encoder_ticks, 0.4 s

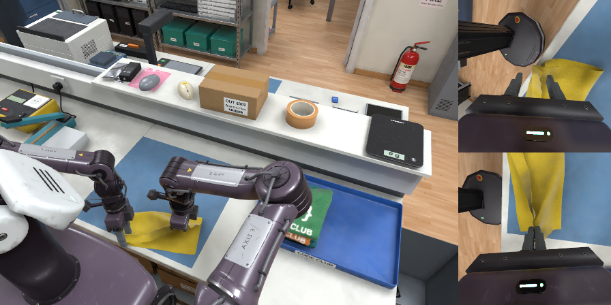R joints 104 11 -113 105 -61 6 78, 412 29 102, 5 10 -99, 96 26 7, 2. L joints 94 59 -120 117 -64 8 -98, 331 214 32, -24 -19 -95, 86 41 -30, 50. Torso joints 783. Base. Camera -15 -320 975, 64 28 -72, 40 -92 -1
3235,2179,766,3240,1349,2111,2935,2,3118,2724,688,3382,1317,2137,928,50,783,0,0,2048

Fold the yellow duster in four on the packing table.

3235,2179,766,3240,1349,2111,2934,0,3115,2729,689,3408,1318,2119,946,50,783,0,0,2048
